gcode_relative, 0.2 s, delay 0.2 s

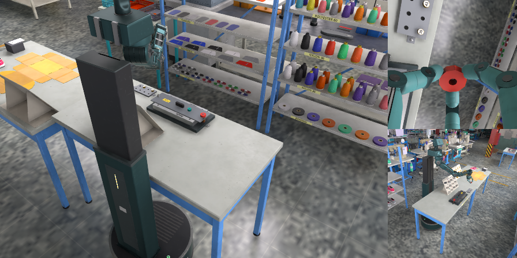R 592 326 255, 41 22 -88, 89 -32 33, 28, tips 0 -22 152, 20 11 152, -20 11 151. Base. Camera -881 -896 1204, 66 42 -62, 53 -85 -1

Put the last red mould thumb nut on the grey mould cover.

G91 G1 X2.2 Y-4.7 Z-12.6 A-8.3 B-4.2 C17.1 S13.5
